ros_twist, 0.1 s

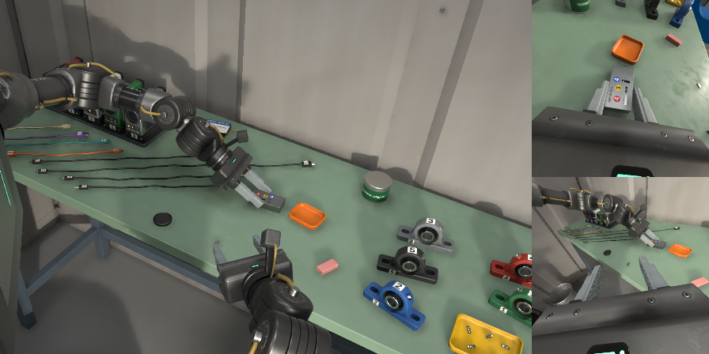R 493 -35 1037, -4 95 -29, 100 6 5, 62. L 634 261 879, 65 -52 -55, -62 -78 0, 40. Camera 304 -670 1728, 27 73 -62, 96 -29 7

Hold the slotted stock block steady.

right_twist: {linear: {x: 0.000, y: 0.000, z: 0.000}, angular: {x: 0.00, y: 0.00, z: 0.00}}
right_gripper: {position: 0.062}
left_twist: {linear: {x: 0.000, y: 0.000, z: 0.000}, angular: {x: -0.04, y: -0.01, z: 0.01}}
left_gripper: {position: 0.000}
